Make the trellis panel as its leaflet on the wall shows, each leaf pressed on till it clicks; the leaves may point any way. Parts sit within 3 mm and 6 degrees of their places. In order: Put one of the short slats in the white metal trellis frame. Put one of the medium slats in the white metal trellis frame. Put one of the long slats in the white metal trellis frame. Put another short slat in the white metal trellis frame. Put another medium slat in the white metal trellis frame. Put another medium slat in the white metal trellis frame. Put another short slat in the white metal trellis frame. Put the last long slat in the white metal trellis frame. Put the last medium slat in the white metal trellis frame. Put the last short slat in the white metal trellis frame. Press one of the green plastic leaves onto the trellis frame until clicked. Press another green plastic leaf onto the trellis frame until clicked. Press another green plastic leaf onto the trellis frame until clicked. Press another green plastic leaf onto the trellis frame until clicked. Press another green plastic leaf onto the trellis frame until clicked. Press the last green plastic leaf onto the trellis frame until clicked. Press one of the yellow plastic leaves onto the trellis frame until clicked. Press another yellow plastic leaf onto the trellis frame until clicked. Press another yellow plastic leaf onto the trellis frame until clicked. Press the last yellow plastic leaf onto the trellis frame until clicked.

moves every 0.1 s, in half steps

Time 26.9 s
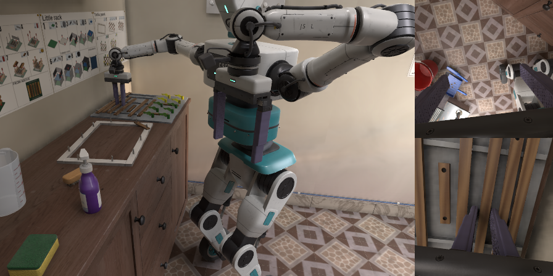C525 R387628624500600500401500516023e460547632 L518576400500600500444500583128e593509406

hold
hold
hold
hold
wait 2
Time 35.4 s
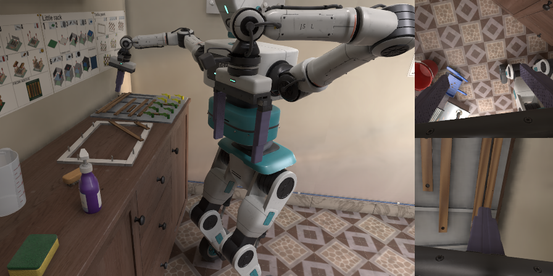C525 R380613636473596504405473513000e473541638 L518576400500600500444500583128e593509407

R483538501
R492540502
R496536502
R500532500
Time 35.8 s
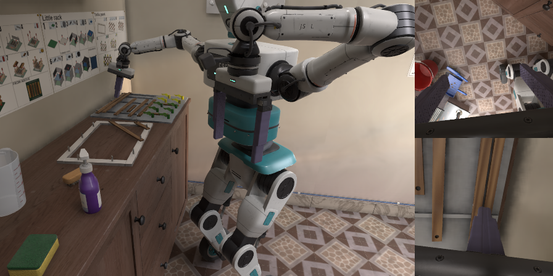C525 R378621637473596504405473513000e470542637 L518576400500600500444500583128e593509407

R500528500
R500522500
R500514500
R505508497
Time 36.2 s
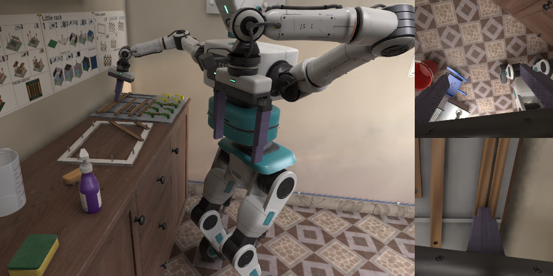C525 R378625637473596504405472513000e469543637 L518576400500600500444500583128e593509407

R510504498
R517504499
R521504497
R519504498
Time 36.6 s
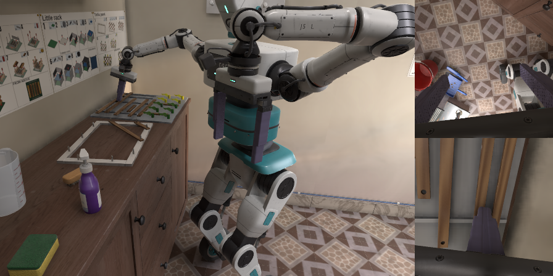C525 R382625636472596504405472513000e472541637 L518576400500600500444500583128e593509407

R513504499
R509504500
hold
hold
hold
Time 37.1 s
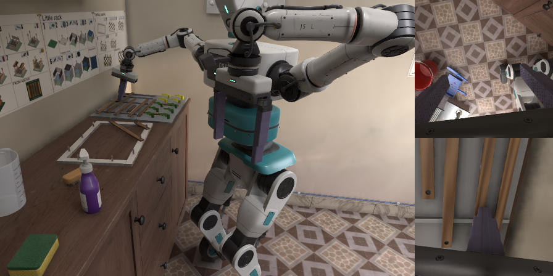C525 R383625636472596504405472513000e473540638 L518576400500600500444500583128e593509407

R503490501
R501472497
R498448486501500497500
R498440468498500492525e490508498
